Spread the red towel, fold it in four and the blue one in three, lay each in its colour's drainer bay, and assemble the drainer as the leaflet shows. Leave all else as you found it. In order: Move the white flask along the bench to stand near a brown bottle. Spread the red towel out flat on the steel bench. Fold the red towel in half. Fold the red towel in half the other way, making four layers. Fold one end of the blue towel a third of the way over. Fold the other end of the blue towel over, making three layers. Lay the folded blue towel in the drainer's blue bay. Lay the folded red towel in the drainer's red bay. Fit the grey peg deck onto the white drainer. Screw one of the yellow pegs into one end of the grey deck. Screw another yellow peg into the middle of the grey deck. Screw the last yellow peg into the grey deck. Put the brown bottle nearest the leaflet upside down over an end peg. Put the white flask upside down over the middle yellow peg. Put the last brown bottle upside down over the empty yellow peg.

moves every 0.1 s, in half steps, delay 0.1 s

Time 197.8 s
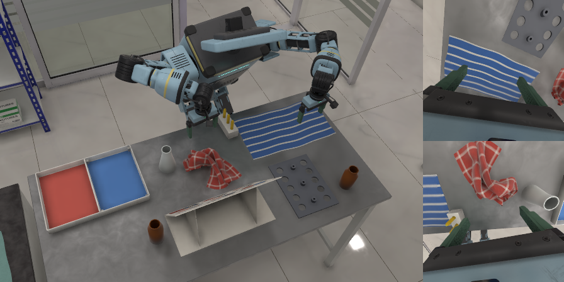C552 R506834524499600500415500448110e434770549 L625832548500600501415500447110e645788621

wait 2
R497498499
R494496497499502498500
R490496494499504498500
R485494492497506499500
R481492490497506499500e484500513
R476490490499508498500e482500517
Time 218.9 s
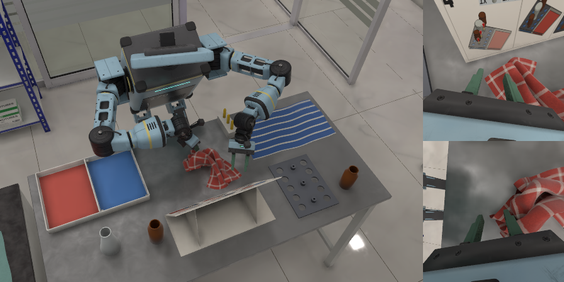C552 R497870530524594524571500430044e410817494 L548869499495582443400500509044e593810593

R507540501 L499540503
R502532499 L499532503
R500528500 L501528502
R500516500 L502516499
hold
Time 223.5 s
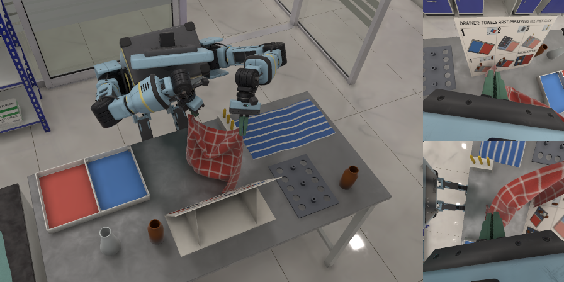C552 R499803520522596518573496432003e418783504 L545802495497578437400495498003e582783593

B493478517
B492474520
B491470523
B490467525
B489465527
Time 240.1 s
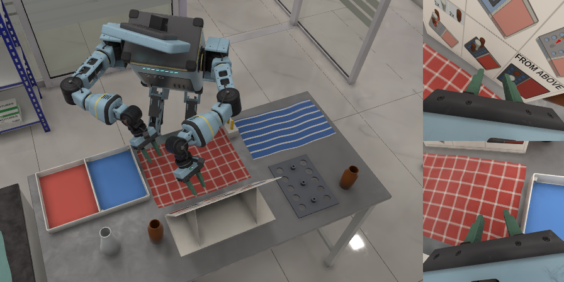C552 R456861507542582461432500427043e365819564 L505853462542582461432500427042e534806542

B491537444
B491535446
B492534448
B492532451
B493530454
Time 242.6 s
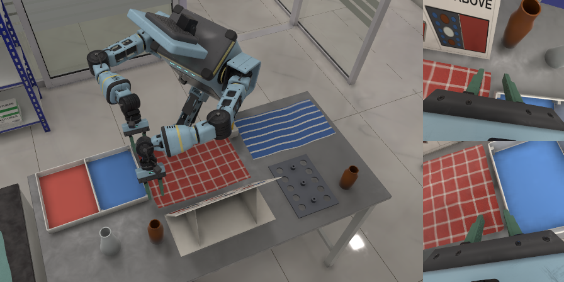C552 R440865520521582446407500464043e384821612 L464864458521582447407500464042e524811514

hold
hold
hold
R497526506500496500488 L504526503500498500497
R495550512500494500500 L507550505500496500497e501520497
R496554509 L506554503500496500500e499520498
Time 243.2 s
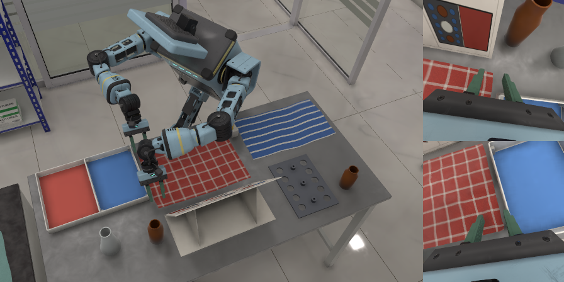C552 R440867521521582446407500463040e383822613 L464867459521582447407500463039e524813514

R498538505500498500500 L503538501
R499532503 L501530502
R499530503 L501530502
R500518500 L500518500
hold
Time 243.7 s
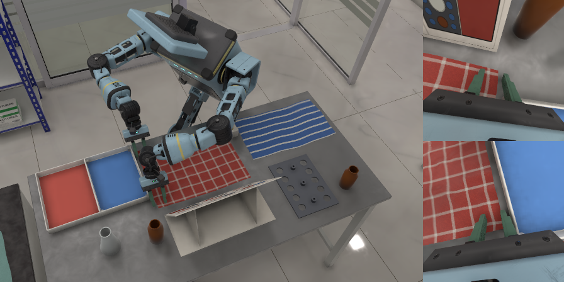C552 R439878522522582447408500461031e382828614 L465878459522582447408500461039e524818514

hold
R503510501503500501490 L504510503502500499491
R505510502503500501490 L508510502501500502481
R509510504503500501490 L511510503501500502500
R509510504502500499490 L511510503501500502490
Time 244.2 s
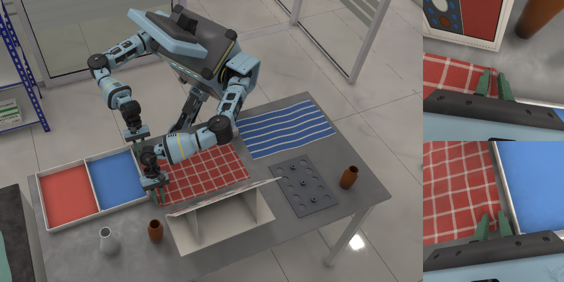C552 R440878522522581446408500461021e383828614 L466878460522582447408500461020e525818514

R508510502502500499491 L513510502
R508510502503500501494 L511510503502500499495
R509510504 L513510502502498499495
R509510504 L513510502
L510508502
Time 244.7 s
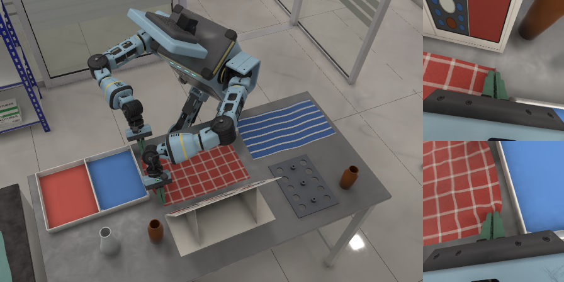C552 R442878523522581446408499461003e383829614 L469878461522582446408499461003e528817513

R504508500
hold
hold
hold
R500472500e499476498 L502472499
R500434500e497456499 L502434499
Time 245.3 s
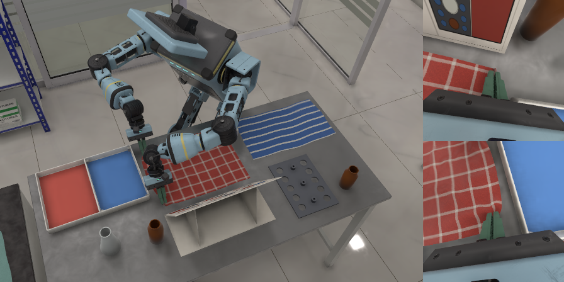C552 R443878524522582447408500461003e383829614 L469878461522582447408499461003e529817512

R502408499e496448502 L500408500
R502412504e500454500 L499410503
R497412499e501452502 L496412500
R493414495500500500500 L491414496
R486412491 L483414493e481460515
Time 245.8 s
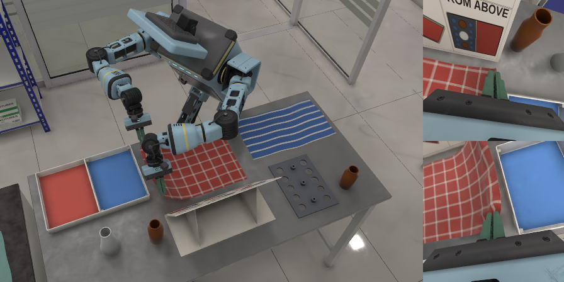C552 R443857524522582447408500461003e383816613 L469857461522582447408500461003e530807513

R479416491 L477418492e472460519
R474418489498500501500 L472418490498500501500
R473426487 L471426488
R484454491 L482454491
R494484497 L494484497
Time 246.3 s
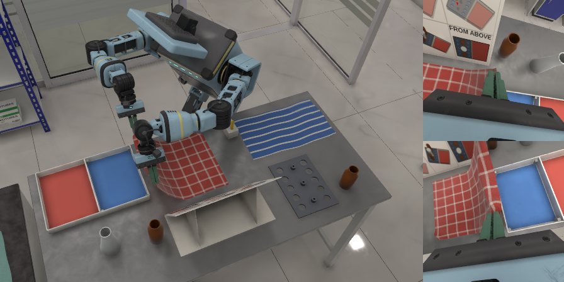C552 R437835521521582446408499462003e384806614 L463835459522582447408499461003e522798518

hold
hold
hold
B497502500
B487507500
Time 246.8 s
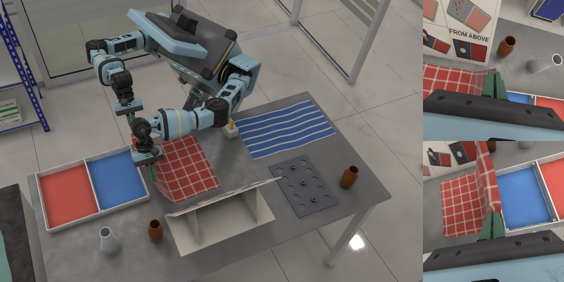C552 R436833520521582446408499462003e385805614 L462833458522582447408499461003e520797519

B476513500
B471516500
L506496503499502503500 B477513501
hold
R490506494
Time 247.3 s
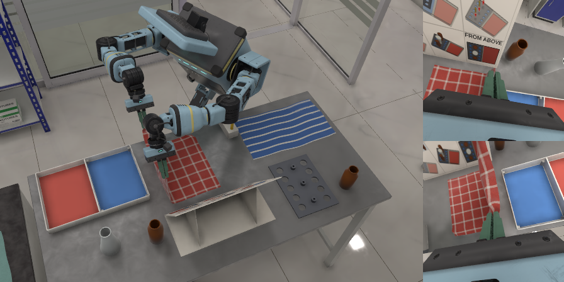C552 R448832526521582446408498461003e396805619 L475832464521582446408498461003e532797524

hold
hold
L506496503500498500500
hold
hold
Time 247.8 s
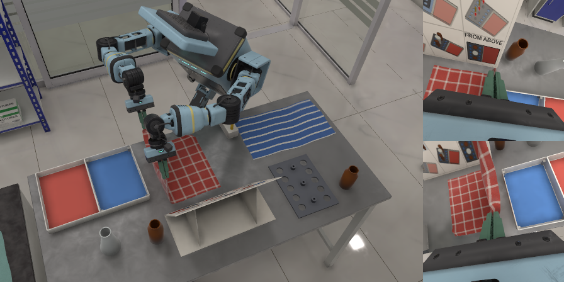C552 R447833525521582446408499461003e396806619 L474833463521582447408498461003e532797524

hold
hold
hold
hold
hold
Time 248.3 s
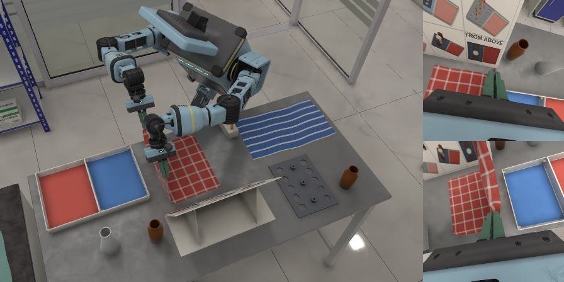C552 R447833525521582446408499461003e396806619 L474833464521582447408499461003e532797524

hold
hold
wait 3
R505532504497500504500 L508532502497500504500
R512564510498500508500 L516564505497500506500
R529572516498500508500 L533572512497500506500
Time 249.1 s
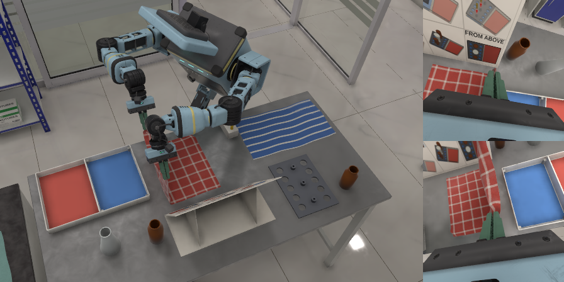C552 R448837526520582446408497461003e395807619 L475837464520582446408497461003e533798523

R543558522498500505500 L547556520497500506500
R552548529497500504500 L557548526e577512484
R555546532497500504500 L558544528499500503500
R556544529 L558544528499500503500
R556544529499500503500e514510484 L561546529499500503500
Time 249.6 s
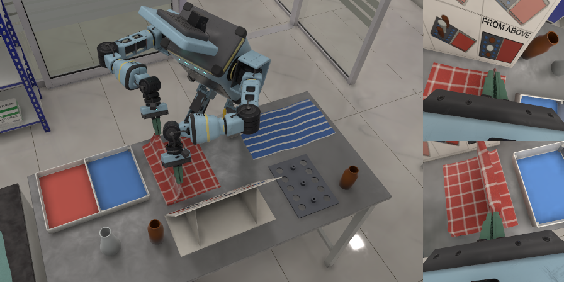C552 R462853534516581444408492461003e396813617 L490853471516581443408491461003e556805517

R557544531e517504482 L562544528499500503500
R557544531499500503500e524510476 L561542529
R556544529500500504500 L560542527499500503500
R556544529 L560544527
R557544531499500503500 L560546527499500503500e562516510
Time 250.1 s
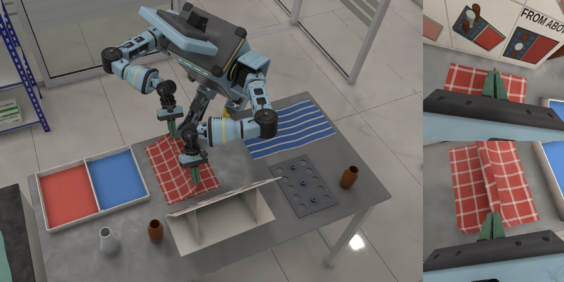C552 R476864541514581443408489462003e401815612 L504864478514581442408489462003e571809517

R557544531499500503500 L560544527
R555544532497500504500 L560542527499500503500
R552540529 L557540526
R533526519 L536526517499498503500
R510510506501500502500
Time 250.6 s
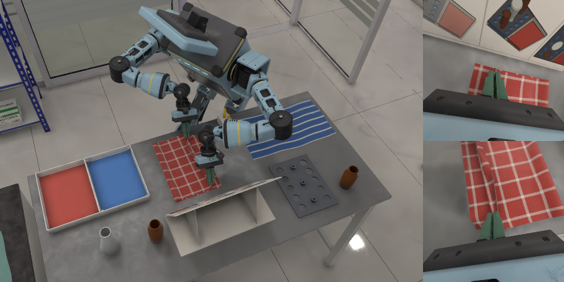C552 R491875549513580442409487462003e410823604 L520875485512580442409486462003e589815521

hold
hold
hold
hold
R500498500500500500512 L500498500500500500512
R503498501 L502498499
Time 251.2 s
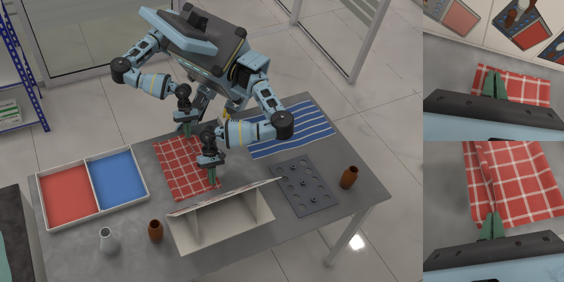C552 R491875549512581442409486462003e411823604 L520875485512581442409486461003e589815521

R503498501 L503498501
R505498502501500497500 L505500502501500497500
R520504508505500488500 L521504509506500486500
R536510517509500479525 L538508516510500476536
R548504522507500483500e516518492 L547502520507500483500
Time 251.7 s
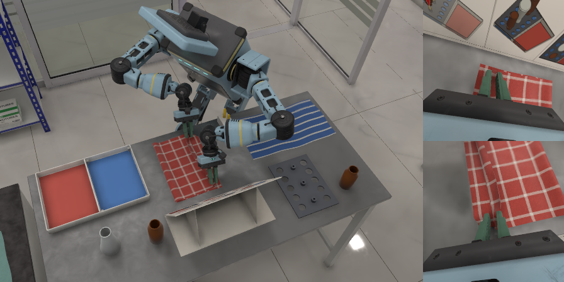C552 R493875549515581443408490462015e411824603 L522875486516581443408490461015e589815521

R550490521502500492500e527498483 L550488521503500494500
R534454513501500497500e524472485 L534452513
R512422510502498499520e503454496 L511422508502502499520
R486414516505494502500e489446508 L487414514503510496500
R469430530509488504500e470452520 L475428525504520495500
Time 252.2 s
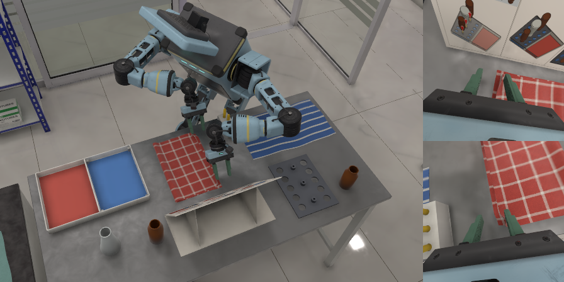C552 R502864554522582447408499461059e414818602 L531864490521582446407499463060e596811524

R452462550515482510500 L465458537505530497500e494476501
R438494567519476515500 L460486544508534498500
R429508571520474517500 L455496544508536498500
R427514572522474516500 L455502544508536498500
R427514572523474517500 L456502546508536498500
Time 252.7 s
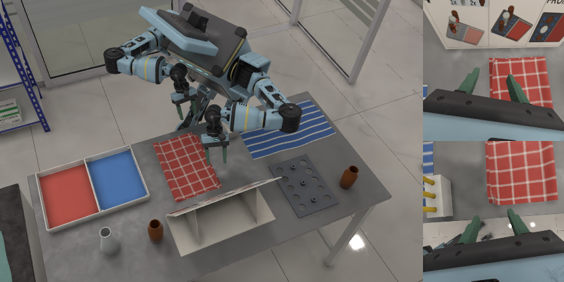C552 R487859570521591464418497443060e400813613 L521856501507584447400503491060e593807524

R426514573521474518500 L457502548508536498500
R426514573521474518500e454490554 L457500548508538498500
R426512573523474517500 L457502548508538498500
R426512573523474517500 L456502546508536498500
R431514571522476516500 L457504548510536497500
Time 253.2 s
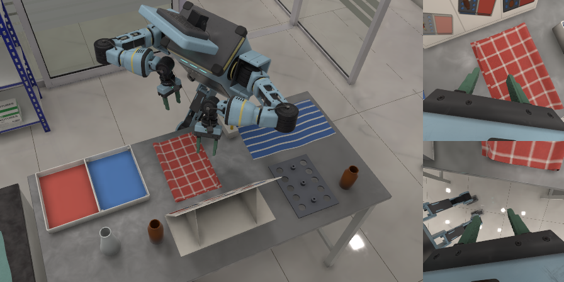C552 R467862589512598486434498425060e388811627 L510857514492588453403505526060e588805522

R455508544512484510500 L457500548508536498500
R483504516505494504500 L460500548508538498500
L462502547508538498500
L464504547508536498500e473490496
L466502547507536496500
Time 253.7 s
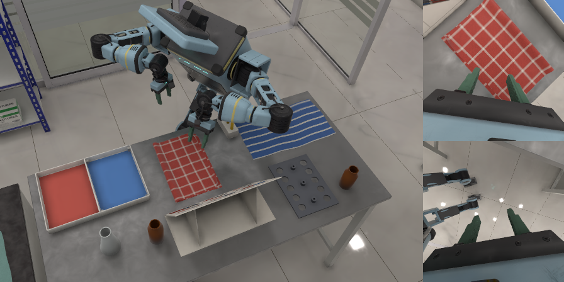C552 R460863597507600495442500419060e385812632 L500857525481591464416504554060e583805520

L471500547506538494500
L472502546504538495500
L476506544504536495500
L478504543506536494500
L482504543505536493500
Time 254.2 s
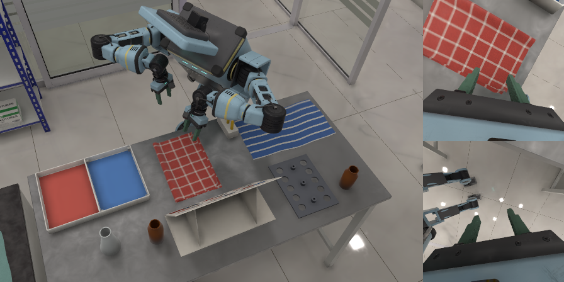C552 R460863597507600495441500419060e386812631 L492858538475594476440504580060e576803519

L485504544503536494500e474492498
L487504543502538495500
L490504541501538493500
L492506540502536492500
L494508540502536492500
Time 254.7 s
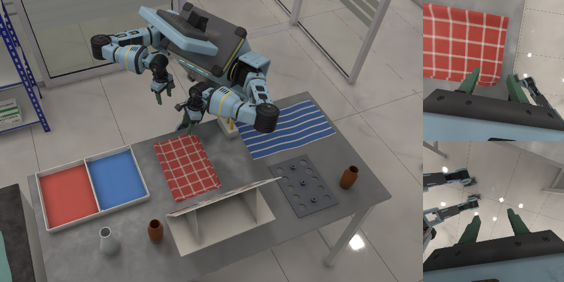C552 R460863597507600495441500419060e386812631 L488859549474596488471504595060e569802518

L496508540501536493500
L496506540500536491500
L496506540500536491500e468494499
Re501492502 L497506538500536491500e469492501
L498506539501538493500e469496501
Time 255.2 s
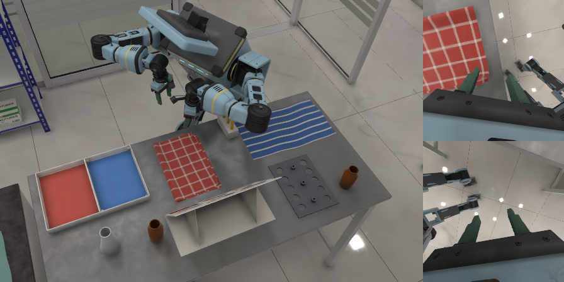C552 R460863597507600495441500419060e386812631 L487860560479598496504505600060e561802518

L496504539501538493500e464500501
L497506538500536491500e462496502
L497508538500536491500
L498506539500536491500
L498506539502536492500
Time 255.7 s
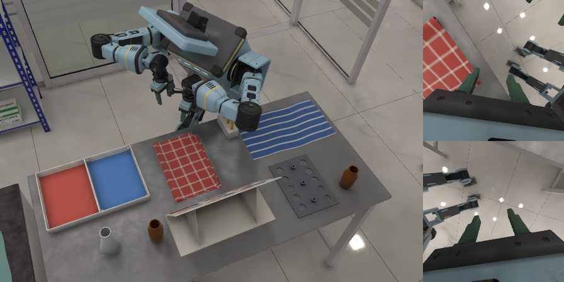C552 R460863597507600495441500419060e386811631 L487862571487599502538503592060e551801518

L498506535502534492500
L498504522500522496500
hold
hold
hold
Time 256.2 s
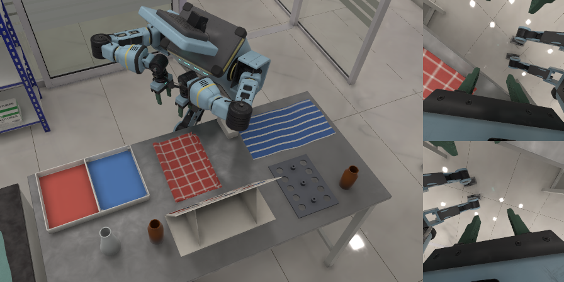C552 R460863597507600495441500419060e386811631 L486863578493600505559500581060e543801519

B501499502
B502496508
B505492516
B508488524
B510484533
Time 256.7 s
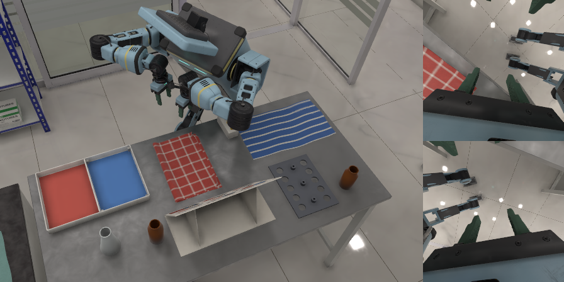C552 R459863595507600495444500417060e383811626 L486863577492600505556500583060e545801521

B513480541
B515477548
B517474554
B519471560
B522469565
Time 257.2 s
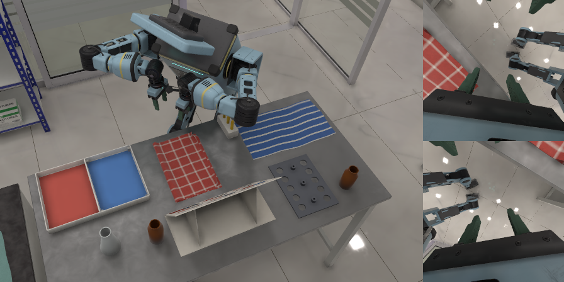C552 R455863586508600496459500409060e375811601 L485863572492600503541500591060e553801528

B523467570
B524465573
L500500500 B525464576
B526463577
B526463578
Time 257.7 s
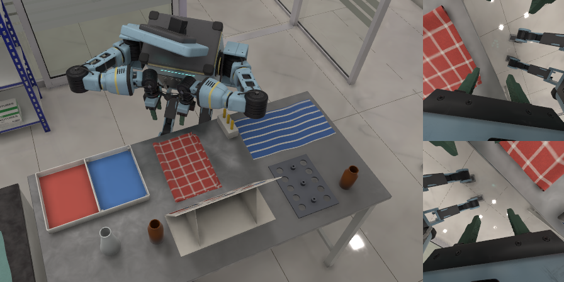C552 R453863572509600498482500402060e371811571 L485863566491600501518500598060e561801538

B526464578
B525464576
B524465574
B523466571
B522468567
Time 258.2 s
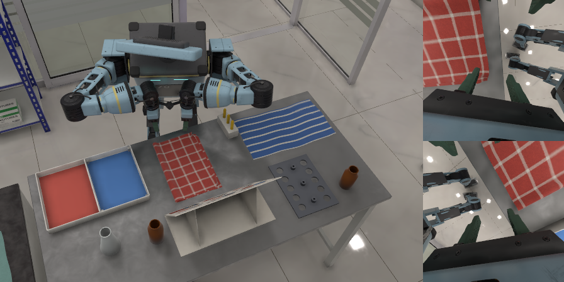C552 R454863554509600501511500401060e376811530 L487863558491600499489500599060e568801553

B520471562
B518474556
B516476550
B513479543
B511483535
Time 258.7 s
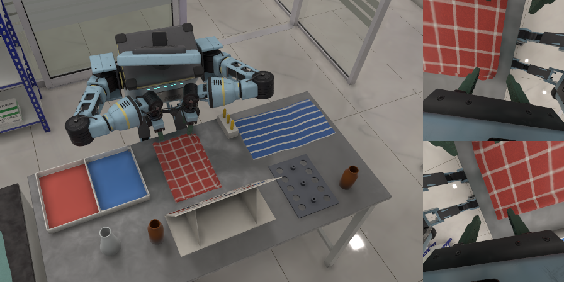C552 R459863542508600503533500406060e388811501 L490863552492600497467500595060e570801566

B509487527
B506491519
B503495511
hold
hold
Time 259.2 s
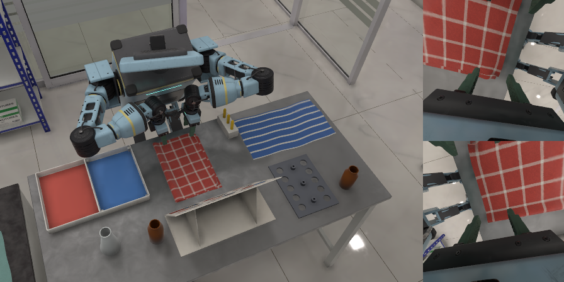C552 R462863537508600504541500409060e395811490 L491863550492600496459500591060e570801571

hold
hold
hold
R483514498500502500500 L484514495500502500500
R468526495500504500500 L469524494500504500500
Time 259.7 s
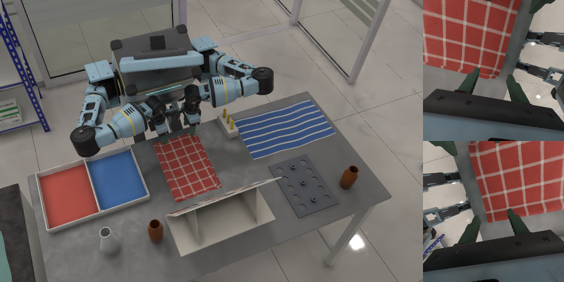C552 R462863537508600504541500409060e395811490 L491863550492600496459500591060e570801571

R474522493 L474520493
hold
hold
hold
hold
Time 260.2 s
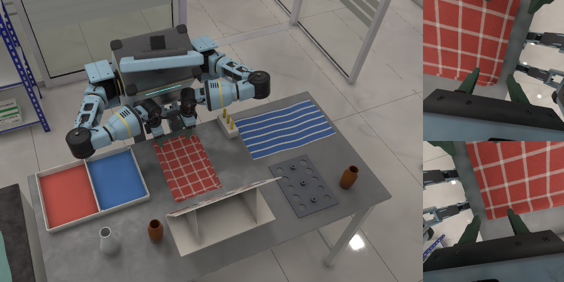C552 R457867536508600504540500408060e390814489 L487867549492600496460500592060e566803566

hold
R506524503495500498500 L504524503495500498500
R515548508489500497500 L506548506490498494500
R514550509491498496500 L504550507491498496500
R506540503494498497500 L502540504495500498500
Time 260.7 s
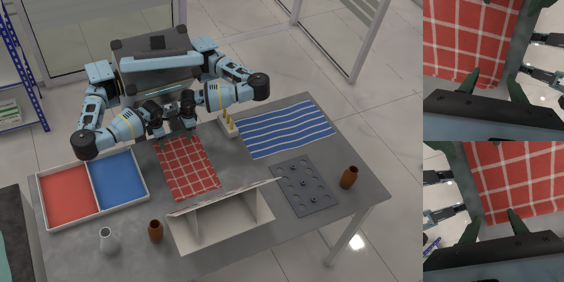C552 R459873537510600499540495409060e393816489 L488873550495600492460505591060e566805566

R500532500 L501532502
R500528500 L501528502
R500516500 L500516500
hold
hold
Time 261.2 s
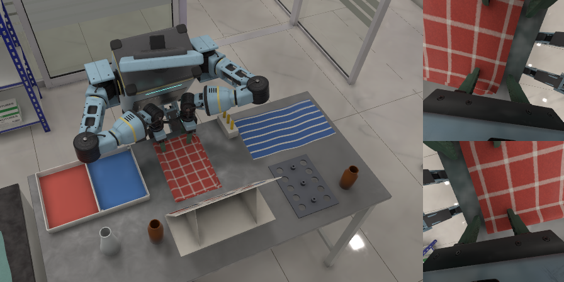C552 R460878538511599498541494409059e395821489 L488878551494599491460506591059e566809565

R503512494499502498486 L503512494497500499485
R506512486497502499471 L507512487497500499470
R509512479 L512512476e501498502
R515512469496500497468 L514512467495498498475
R515512465e491498500 L515512465
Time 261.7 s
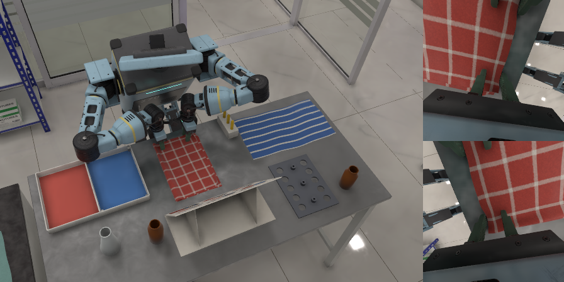C552 R460879536510599499541495409018e394821489 L489879549494599491460506591017e566809565

R512512471496502497491 L514512475497500499492
R508512477497502499492 L512512480497500499492
R506512481 L511512483499500498495
L510512488501500497495
R500512491 L508512494
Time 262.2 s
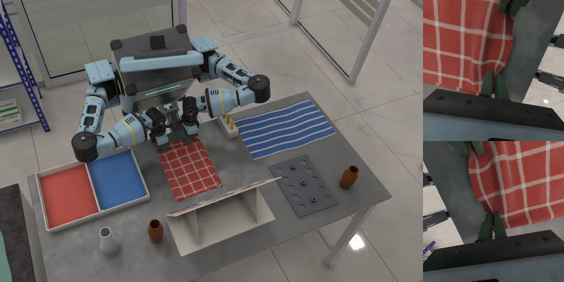C552 R463879532512599497540493409007e393820489 L490878544494599490460507591007e567809566

hold
hold
hold
R499478494505500504500 L504480495506498499500
R502446492510500506500 L505448493510498502500
R505426488509500504495 L505430488511500503500
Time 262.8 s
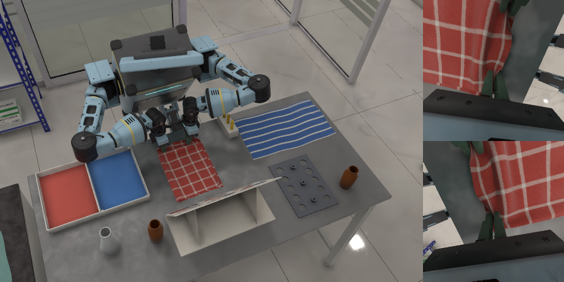C552 R463877531511599498540494409005e393820489 L491877544494599491460506591003e568808566

R508424485508500502500 L505424484509502504500
R509428475506500503500e493460504 L509428475506500503500e499464512
R513434466506500503500e496464502 L515434465505500502500
R517442455505498502500e497472504 L519442454504500500500e499484503
R522450448 L520450449504500500500e492484498
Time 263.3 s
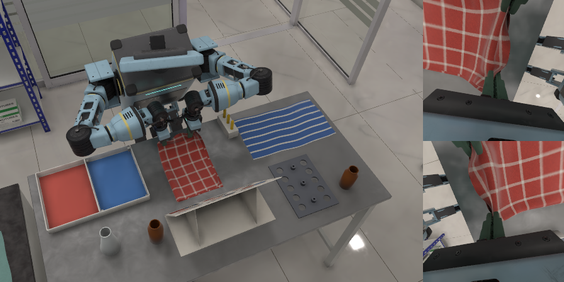C552 R465858525507600505540502408002e391810490 L493858538491600498460498592003e568800570

R524460439503500501500 L523462440504500503500
R525472437504500503500 L527472436504500503500
R528482433505500502500 L530480432503500501500
R526488434 L527488436503500501500
R514494459 L517494459
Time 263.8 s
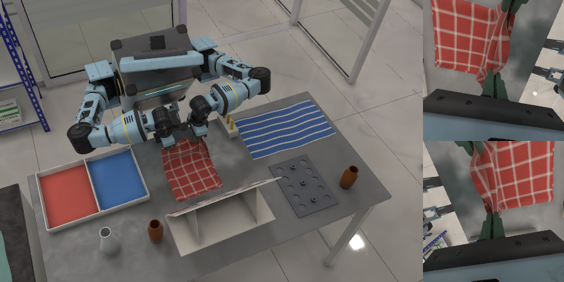C552 R472848509506599510541507409002e394807490 L500848521490599502460494591003e566798567

R506498486 L506498486
hold
hold
hold
hold
